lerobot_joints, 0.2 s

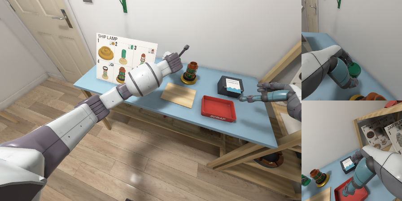R joints 40 78 -21 135 27 -56 124, 659 -313 203, 52 56 -64, 73 -69 -1, 111, tips 21 -8 153, 33 124 155, 9 124 155. L joints 75 21 -50 91 -2 -75 122, 946 54 111, 64 -42 -64, -54 -84 0, 51, tips 22 -19 153, 30 -90 154, 5 -91 154. Torso joints 423. Base. Camera 214 22 569, 60 17 -78, 28 -96 0
{"right_j1.pos": 40.2, "right_j2.pos": 77.5, "right_j3.pos": -20.5, "right_j4.pos": 135.4, "right_j5.pos": 27.0, "right_j6.pos": -55.6, "right_j7.pos": 124.5, "right_grip.pos": 94, "right_thumb_x.pos": 21.1, "right_thumb_y.pos": -7.8, "right_thumb_z.pos": 153.3, "right_index_x.pos": 33.4, "right_index_y.pos": 124.2, "right_index_z.pos": 154.5, "right_middle_x.pos": 9.4, "right_middle_y.pos": 123.9, "right_middle_z.pos": 154.7, "left_j1.pos": 75.5, "left_j2.pos": 21.3, "left_j3.pos": -49.7, "left_j4.pos": 90.8, "left_j5.pos": -1.8, "left_j6.pos": -74.9, "left_j7.pos": 122.3, "left_grip.pos": 42, "left_thumb_x.pos": 21.8, "left_thumb_y.pos": -19.4, "left_thumb_z.pos": 153.2, "left_index_x.pos": 30.2, "left_index_y.pos": -90.0, "left_index_z.pos": 154.4, "left_middle_x.pos": 5.3, "left_middle_y.pos": -90.7, "left_middle_z.pos": 154.4, "t1.pos": 423.1, "forward.pos": 0.0, "left.pos": 0.0, "turn_left.pos": 0.0}

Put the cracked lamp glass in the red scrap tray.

{"right_j1.pos": 40.3, "right_j2.pos": 77.4, "right_j3.pos": -20.6, "right_j4.pos": 135.4, "right_j5.pos": 27.0, "right_j6.pos": -55.8, "right_j7.pos": 124.4, "right_grip.pos": 94, "right_thumb_x.pos": 21.1, "right_thumb_y.pos": -7.5, "right_thumb_z.pos": 153.3, "right_index_x.pos": 33.6, "right_index_y.pos": 123.5, "right_index_z.pos": 154.5, "right_middle_x.pos": 9.4, "right_middle_y.pos": 124.1, "right_middle_z.pos": 154.6, "left_j1.pos": 73.2, "left_j2.pos": 24.0, "left_j3.pos": -50.1, "left_j4.pos": 101.1, "left_j5.pos": 0.3, "left_j6.pos": -79.1, "left_j7.pos": 121.0, "left_grip.pos": 30, "left_thumb_x.pos": 22.5, "left_thumb_y.pos": -35.2, "left_thumb_z.pos": 151.1, "left_index_x.pos": 30.0, "left_index_y.pos": -80.8, "left_index_z.pos": 152.7, "left_middle_x.pos": 5.5, "left_middle_y.pos": -83.5, "left_middle_z.pos": 152.5, "t1.pos": 422.9, "forward.pos": 0.2, "left.pos": -0.1, "turn_left.pos": 0.0}
